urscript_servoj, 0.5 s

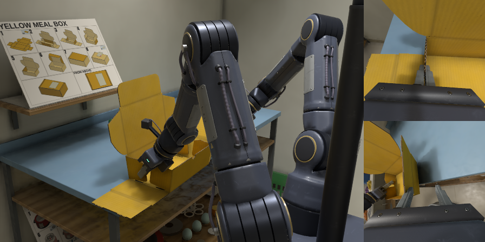R joints 28 15 -15 104 45 59 -61, 441 -357 912, 49 56 -67, 0 -77 -64, 56. L joints -50 44 -19 109 -79 25 105, 513 -9 859, 64 1 -77, 2 -100 0, 2. Torso joints 428. Base. Camera -161 714 1346, 56 -77 -31, -81 -59 1
servoj([0.4866, 0.2670, -0.2673, 1.8227, 0.7850, 1.0262, -1.0627]) # right
rq_move(126) # right
servoj([-0.8666, 0.7695, -0.3311, 1.8994, -1.3711, 0.4412, 1.8283]) # left
rq_move(250) # left
set_torso([0.428])
set_base([0.000, 0.000, 0.0000])

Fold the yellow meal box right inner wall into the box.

servoj([0.1571, 0.2890, -0.2206, 1.6833, 0.4220, 1.0053, -0.5314]) # right
rq_move(125) # right
servoj([-0.8741, 0.7810, -0.3450, 1.9077, -1.4146, 0.4124, 1.8571]) # left
rq_move(255) # left
set_base([0.000, 0.000, -0.0002])
